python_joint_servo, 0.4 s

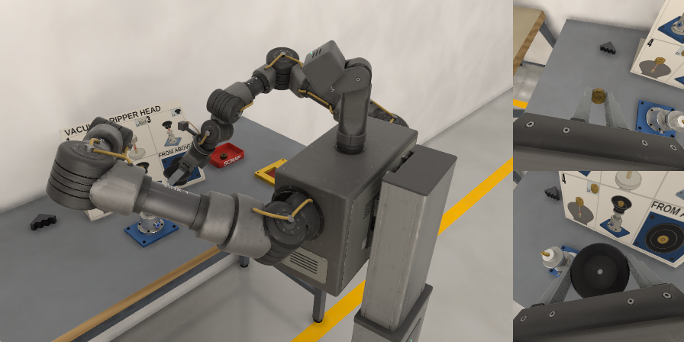R joints 106 10 -105 102 -60 -24 -24, 609 4 155, 58 26 -77, 40 -92 0, 91. L joints 124 41 -123 108 -60 -17 143, 645 329 220, 64 8 -76, -10 -98 -18, 22. Torso joints 710. Base. Camera -357 896 968, 51 -68 -53, -80 -60 0
right.servo_j([1.846, 0.177, -1.830, 1.787, -1.042, -0.423, -0.410])
right.gripper.move(0.091)
left.servo_j([2.162, 0.721, -2.141, 1.885, -1.044, -0.300, 2.502])
left.gripper.move(0.022)
torso.move(0.710)
base.move(0.000, 0.000, 0.000)

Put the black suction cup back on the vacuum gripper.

right.servo_j([1.866, -0.022, -1.779, 1.528, -0.992, -0.298, -0.563])
right.gripper.move(0.081)
left.gripper.move(0.013)
